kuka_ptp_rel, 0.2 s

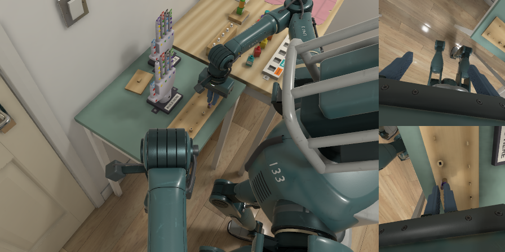R joints 103 85 -115 137 -98 81 -20, 293 -315 56, 0 0 -100, 95 -30 0, 9. L joints 135 45 -98 118 -51 97 -107, 316 156 310, 0 0 -100, 0 -100 0, 110. Torso joints 314. Base. Camera 259 336 877, 9 -53 -84, -97 -25 5

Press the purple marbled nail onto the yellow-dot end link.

R: PTP_REL {A1 -1.37, A2 -0.34, A3 -0.73, A4 -0.29, A5 -1.55, A6 -1.43, A7 0.31}
R: GRIP(9.5)
